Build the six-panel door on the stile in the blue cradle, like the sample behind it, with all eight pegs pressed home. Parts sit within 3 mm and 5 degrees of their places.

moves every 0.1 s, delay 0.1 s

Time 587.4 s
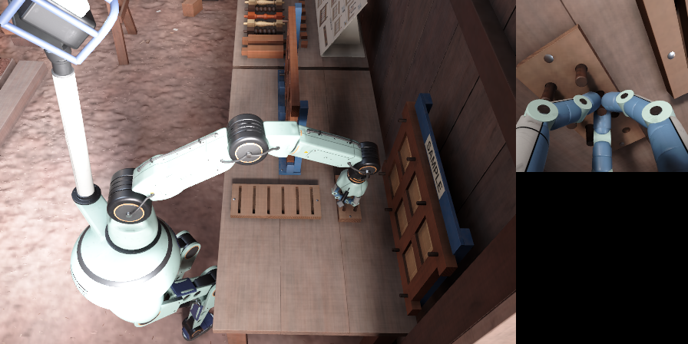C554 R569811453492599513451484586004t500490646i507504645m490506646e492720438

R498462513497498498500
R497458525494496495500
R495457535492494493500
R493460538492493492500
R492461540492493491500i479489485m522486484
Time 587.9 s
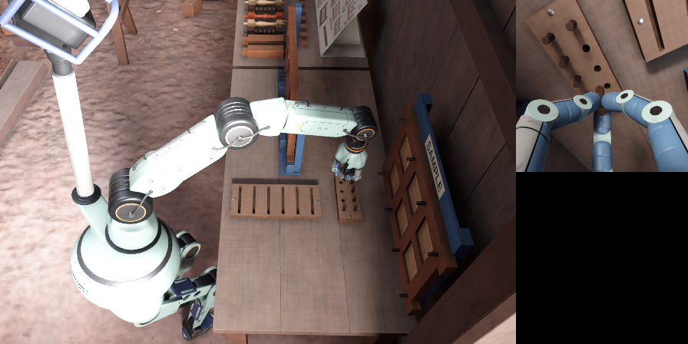C554 R568789465500600504444497583004t500490646i507504645m490506646e485711443

R491462540491493490500
R490462540491492489500
R489462539492492488500
R488461538492493487500
R487461538492493487500
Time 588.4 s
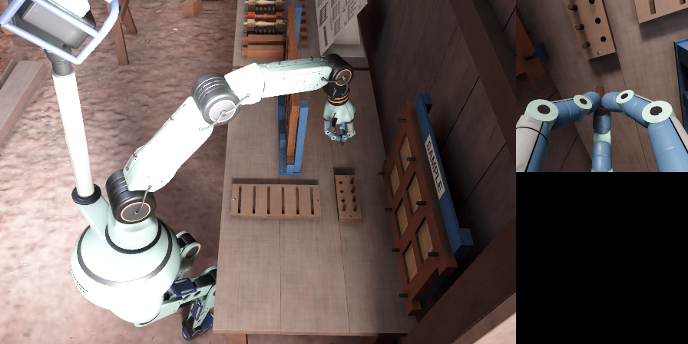C554 R563768486521597490435522573004t500490646i507504645m490506646e472701454

R486462537492492487500
R484463537491492487500
R480465537491493487500
R477468538492493487500
R473471537492493488500m522485483
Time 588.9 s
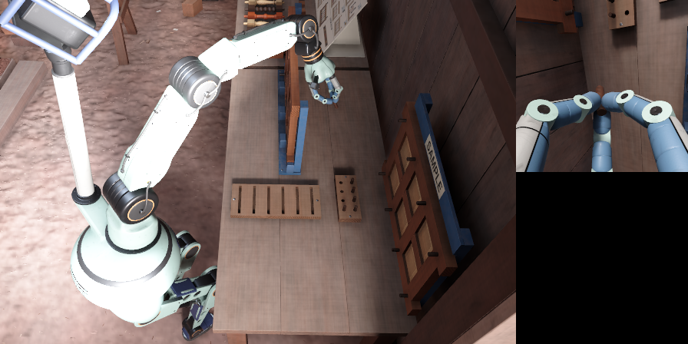C554 R554748506546586480435549558004t500490646i507504645m490506646e459694462

R469473537492493488500
R466477536493493488500
R463480536493493488500
R461484536492493487500
R460488536492493486500
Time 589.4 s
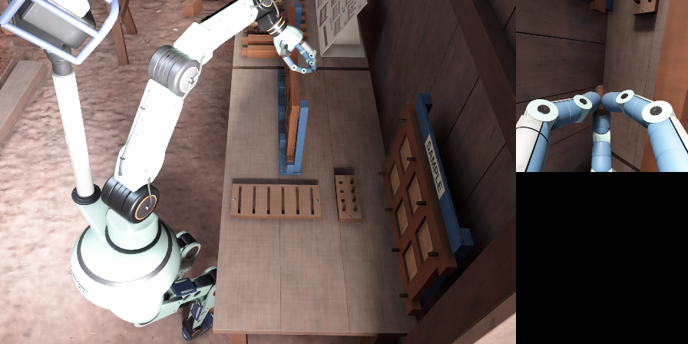C554 R537734526568569476442571541004t500490646i507504645m490505646e447690467

R461494535492492486500
R463499535492492486500
R467506534492492485500
R470512534492492485500
R473517533492492485500
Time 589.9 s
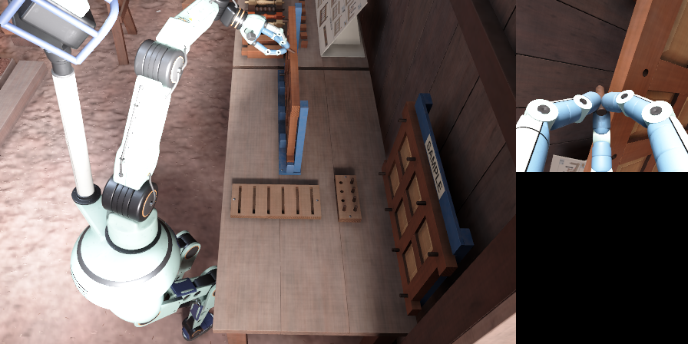C554 R517732545587544479460589521004t500490646i507504645m490505646e437690474

R477520532493492485500
R480524532493491485500
R484528532492491486500
R493527527493491488500
R503523521495493490500
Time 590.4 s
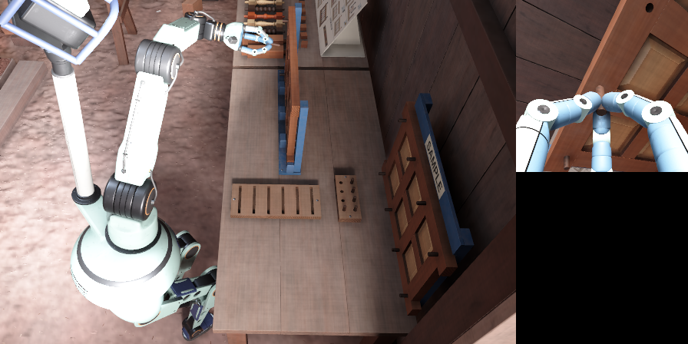C554 R506744562598516490484599503004t500490646i507504645m490505646e432699487

R511514511498496494500
R514505503
R510500499500499500500
hold
hold
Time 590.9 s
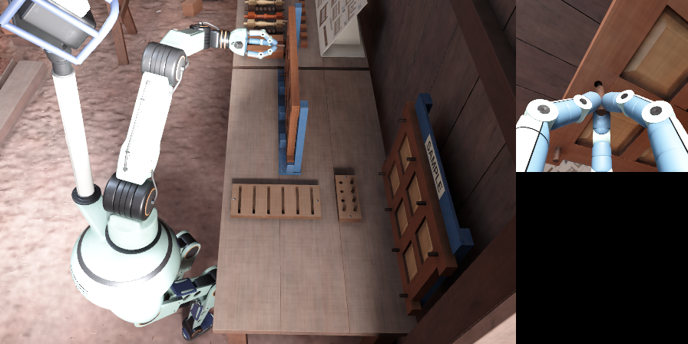C554 R511748567599509495491600499004t500490646i507504645m490505646e434705492

hold
hold
R503500500500497500500
R505500500501495500500
R506500499501494501500
R505501499501494501500
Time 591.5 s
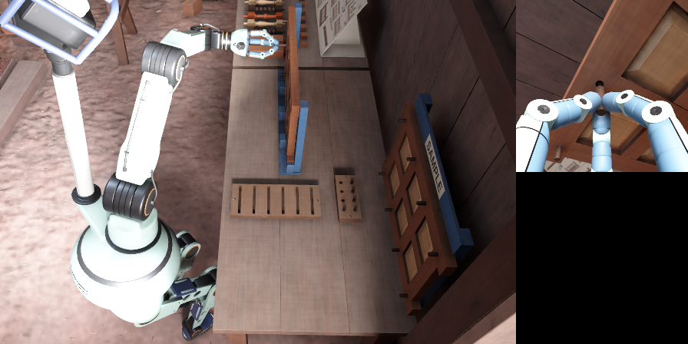C554 R512749567600509501491600500004t500490646i507504645m490505646e435704491

R505501499
R504500500500499500500i479490486
R505500500
R505500500
R506500500
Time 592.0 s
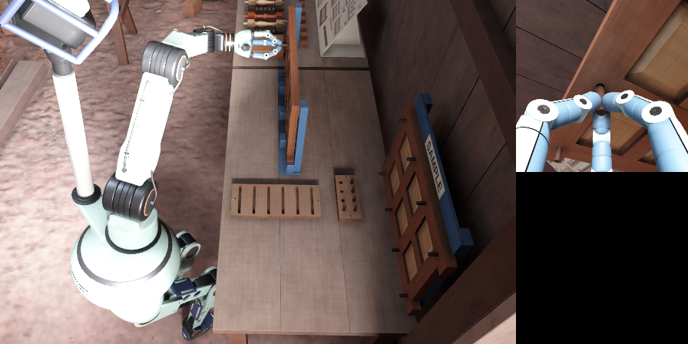C554 R515749567599510505490600500004t500490646i507505646m490505646e436702488

R506500500
R505501500
hold
R500500500t499512493i488491491m518492488
Rt499512494i489490492m518493489
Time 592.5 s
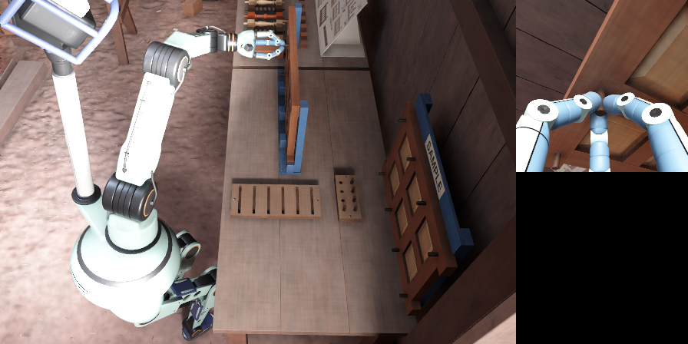C554 R517749567599510505490600500004t500490646i505506645m488503646e437702488

Rt499512494i490490492m519493489
R502500500t499512494
R506500500
R509500500
R509500500
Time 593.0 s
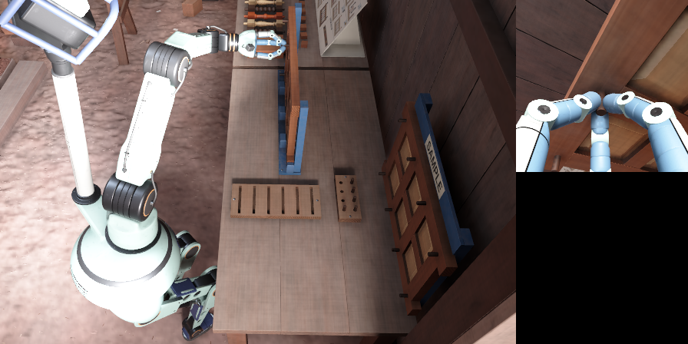C554 R518749567599510505490600500004t500490646i506506646m489504646e437702488

R509500500t499512493i489489491m519493488
R509500500t499513493i488488491m520492488
R510501500t499514492i485487489m522491486
R511501500t499515491i483485487m523490484
R511501500t500516490i479486484m523488484
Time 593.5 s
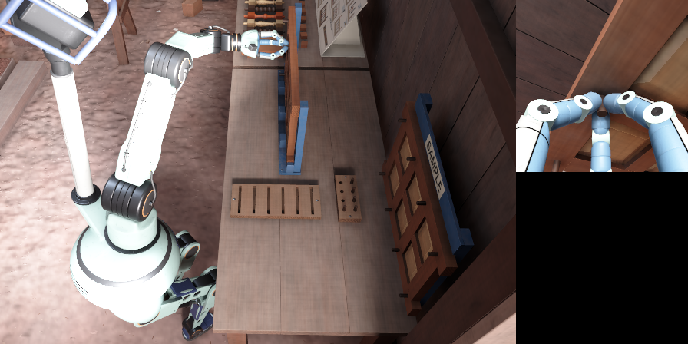C554 R520749567599510505490600500004t500491645i507506645m490504645e438703488

R511501500
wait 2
R507501500t500508496i489492493m512494493
R503501500t500500501i500499500m501500500
R501501500t500498500i502501500m499501500
R501501500t500496500i504502500m497502500
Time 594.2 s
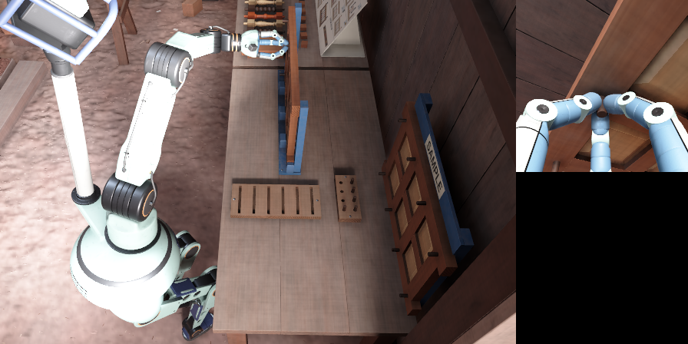C554 R520749567599510505490600500005t500490645i506507645m489505646e438703488

Rt500494499i507503500m495504500
R500500500t500492501i508503501m495505501
R496499500m497503501
R491499500t500497501i504501501
R486498500i502500501
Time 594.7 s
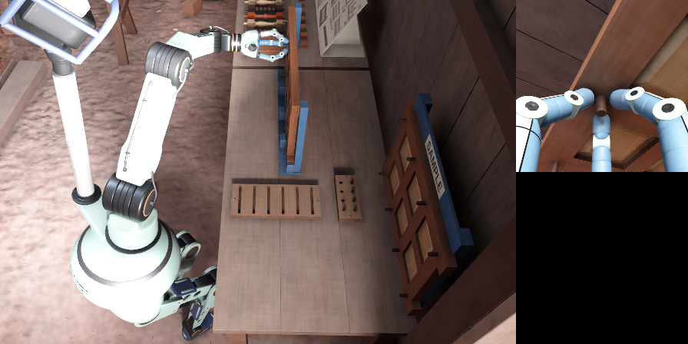C554 R520749567599510505490600500021t500481646i515510646m484509646e438703488

R483498501
R488499501
hold
hold
hold
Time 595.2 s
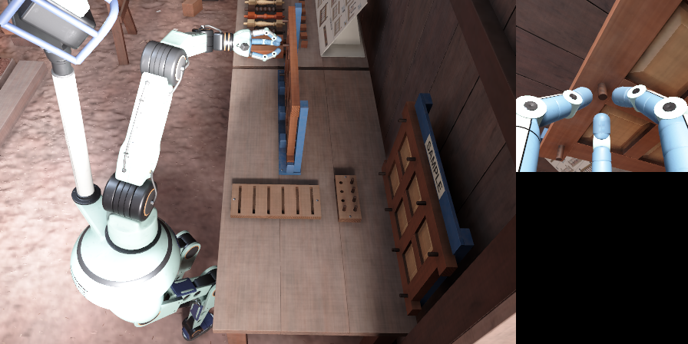C554 R514748567599510505490600500023t500481646i517510647m483509646e435701488

R499488494501502504500
R499477487503503508500
R504469478505505512500
R512468471505508515500
R521472467506509516500
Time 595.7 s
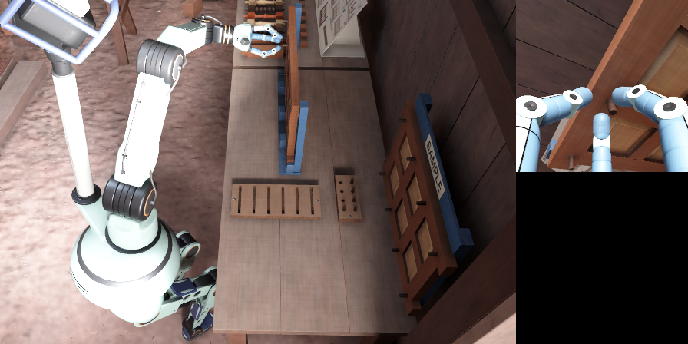C554 R514740561598520501480598504023t500481646i517510647m483509646e435695482

R528480465506509515500
R534486462506510515500
R536492461506510515500
R538498460507510514500
R537504460507510514500
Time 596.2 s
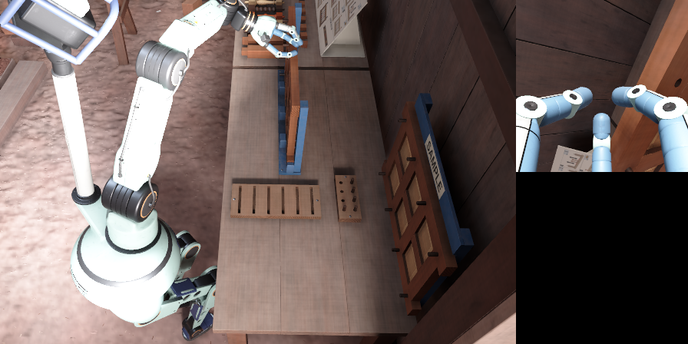C554 R530731541587548488455587521023t500481646i517510647m483509646e440688470

R536508460506510514500
R534513459507509514500
R531519459508508515500
R529522459508508515500
R526526459508508515500
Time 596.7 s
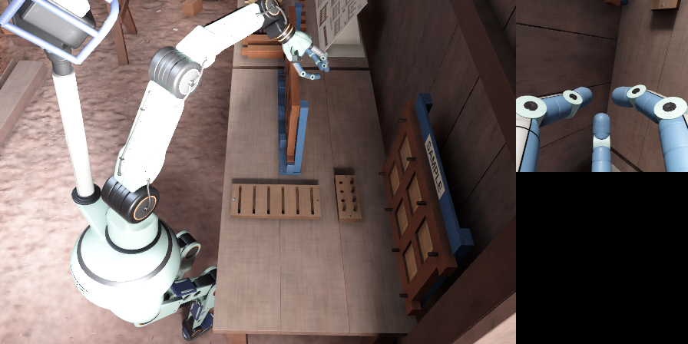C554 R548737519568571482439568541023t500481646i517510647m483509646e449689464

R523530460508508515500
R521532459508509515500
R519532460508509514500
R517533460508508514500
R515533459508508513500
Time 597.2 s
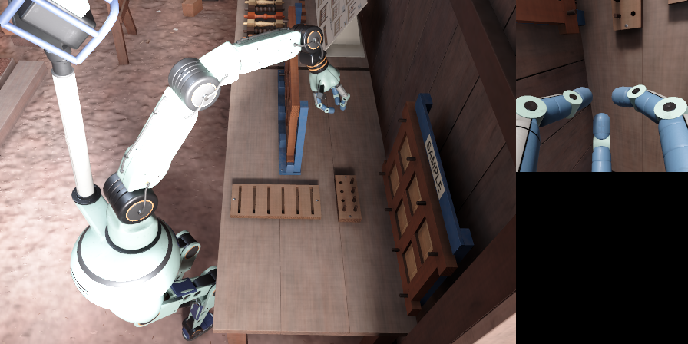C554 R560754497542590486432542560023t500481646i517510647m483509646e461693458

R514534457507509513500
R513534456507509513500
R511532457507508513500
R509532455507509512500
R508533454508509512500
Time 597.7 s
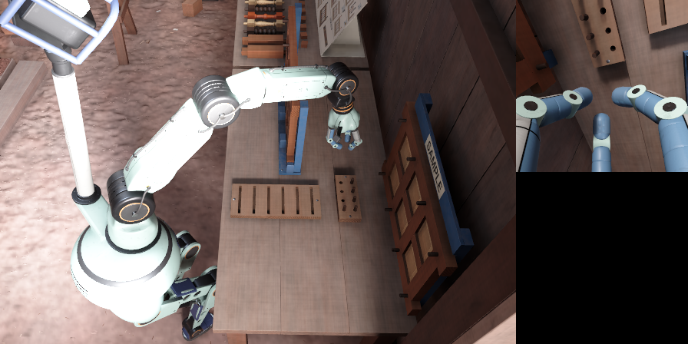C554 R567772474517598495435515575023t500481646i517510647m483509646e474701450

R506532455509508511500
R505534455509508511500
R503534458508507510500
R501535468506505507500
R500533479504504504500
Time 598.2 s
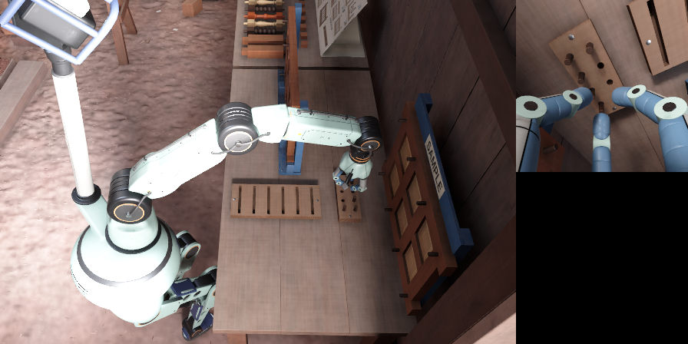C554 R569791450496599509447490584023t500481646i517510647m483509646e487711437

R500526490502502502500
R500519497
R500510500
hold
hold
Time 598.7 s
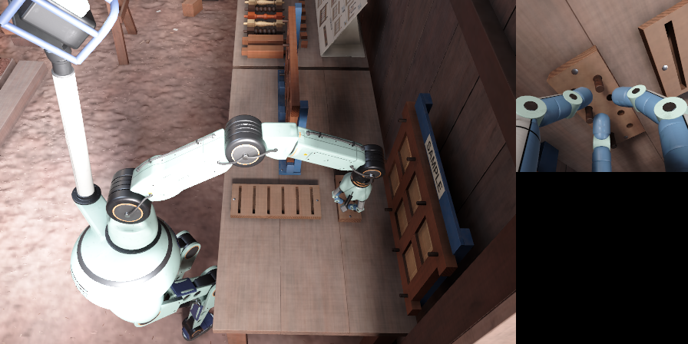C554 R569803445492599514451484585023t500481646i517510647m483509646e491717433

R499504500
R498510499500501501500
R499514499
R500515500
R500512500
